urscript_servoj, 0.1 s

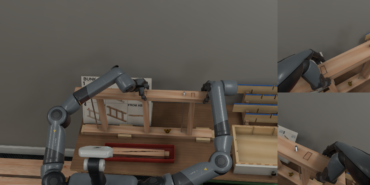R joints 65 87 -41 77 107 -72 15, 640 -442 349, 0 37 -93, 100 1 0, 51, tips 17 12 124, 27 79 125, 6 79 125, -14 43 57. L joints 108 33 -75 62 -93 67 -118, 636 -132 355, -1 -32 -95, -100 1 1, 51, tips 17 -18 124, 27 -85 124, 6 -85 124, -14 -43 56. Torso joints 525. Base. Camera -588 -267 1692, 68 9 -73, 8 -100 -5
servoj([1.1394, 1.5164, -0.7117, 1.3357, 1.8649, -1.2518, 0.2538]) # right
rq_move(119) # right
set_thumb([0.017, 0.012, 0.124]) # right
set_index([0.027, 0.079, 0.125]) # right
set_middle([0.006, 0.079, 0.125]) # right
set_ring([-0.014, 0.043, 0.057]) # right
servoj([1.8814, 0.5751, -1.3100, 1.0891, -1.6168, 1.1636, -2.0636]) # left
rq_move(120) # left
set_thumb([0.017, -0.018, 0.124]) # left
set_index([0.027, -0.085, 0.124]) # left
set_middle([0.006, -0.085, 0.124]) # left
set_ring([-0.014, -0.043, 0.056]) # left
set_torso([0.525])
set_base([0.000, 0.000, 0.0000])

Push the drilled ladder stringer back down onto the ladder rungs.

servoj([1.1399, 1.5148, -0.7114, 1.3340, 1.8640, -1.2523, 0.2537]) # right
rq_move(136) # right
set_thumb([0.017, 0.011, 0.124]) # right
set_index([0.026, 0.080, 0.125]) # right
set_middle([0.006, 0.079, 0.126]) # right
set_ring([-0.013, 0.043, 0.057]) # right
servoj([1.8821, 0.5764, -1.3107, 1.0906, -1.6176, 1.1658, -2.0623]) # left
rq_move(158) # left
set_thumb([0.021, -0.049, 0.116]) # left
set_index([0.029, -0.070, 0.123]) # left
set_middle([0.004, -0.069, 0.120]) # left
set_ring([-0.013, -0.042, 0.056]) # left
set_base([0.000, 0.000, 0.0002])
